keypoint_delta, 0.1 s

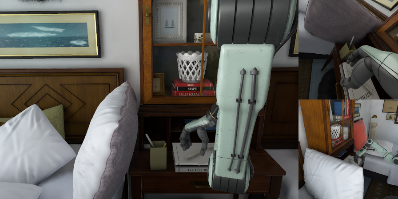R 187 481 929, -1 100 2, -77 -2 64, 60, tips 19 17 149, 27 96 150, 5 95 150, -16 95 145. Camera 626, 0 27 96, 100 1 0

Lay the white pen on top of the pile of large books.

R500492481503499493496501499t500500500i500500500m500500500r500501500
